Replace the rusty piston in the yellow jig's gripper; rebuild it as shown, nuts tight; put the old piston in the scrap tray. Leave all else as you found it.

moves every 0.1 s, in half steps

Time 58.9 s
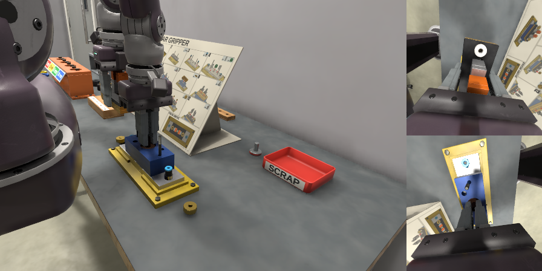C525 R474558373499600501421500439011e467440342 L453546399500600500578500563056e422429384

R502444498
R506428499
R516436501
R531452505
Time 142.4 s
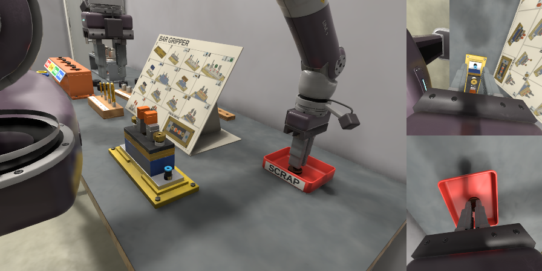C525 R559570379499600501421500439011e515474343 L449530398501600500579499561034e408422377

hold
hold
hold
hold
R498496498
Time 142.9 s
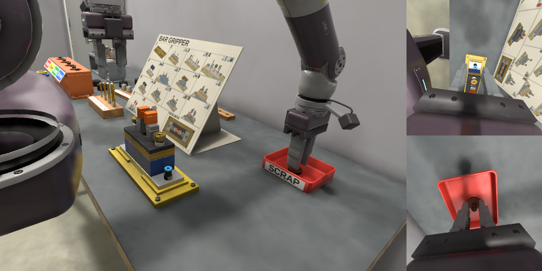C525 R559570379499600501421500439024e515474343 L449530398501600500579499561034e408422377

R498484498
R498466498
R498444498
R495426497
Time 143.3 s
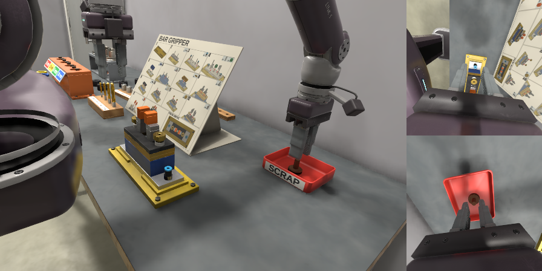C525 R559564378500600501421500439024e514469342 L449530398500600500579499561034e408422377

R484416489
R472416478
R460424468
R453436463
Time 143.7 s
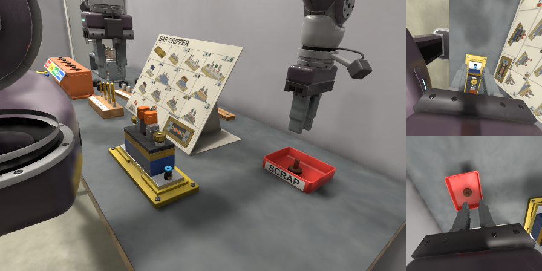C525 R553545373500600501421501439024e507454337 L449530398500600500579500561034e408422377

R456452467
R465466474
R476478480
R483486487
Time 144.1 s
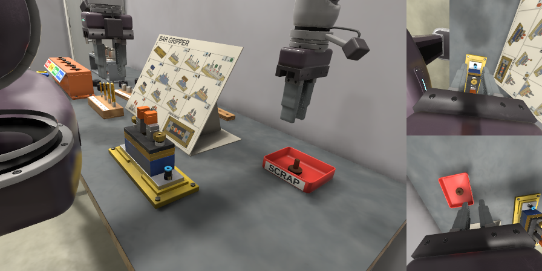C525 R547539368500600501421501439024e501445332 L449530398500600500579499561034e408422377

R491492493
hold
hold
hold
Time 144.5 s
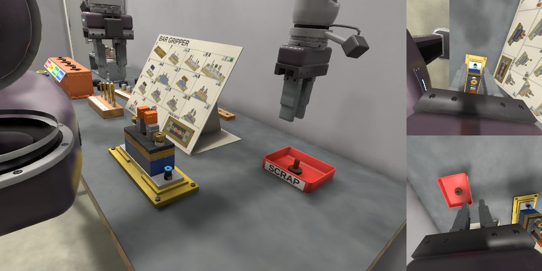C525 R546538368499600501421500439024e500444331 L449530398501600500579499561034e408422377

R498498498
hold
hold
hold
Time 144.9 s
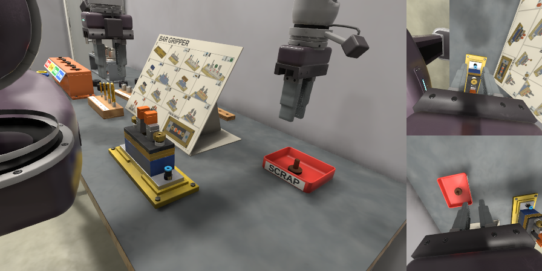C525 R546538368499600501421500439024e500444331 L449530398501600500579499561034e408422377

done
